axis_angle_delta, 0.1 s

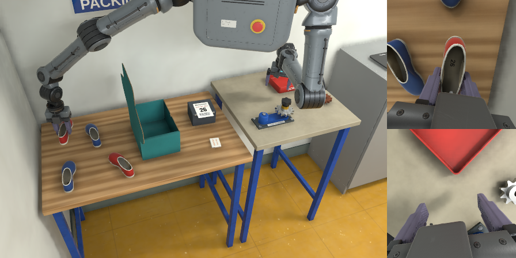R 331 -186 149, 17 2 -98, -7 -100 -3, 94. L -161 736 86, 0 0 -100, -32 95 0, 40. Base. Camera -1159 -70 1083, 74 16 -65, 21 -98 0

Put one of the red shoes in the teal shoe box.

right position: 0.0 0.0 2.4; rotation: 0.92 0.39 0.01 0.1
left position: -0.1 0.0 2.4; gripper: 3.4
base: 0.0 0.0 0.0
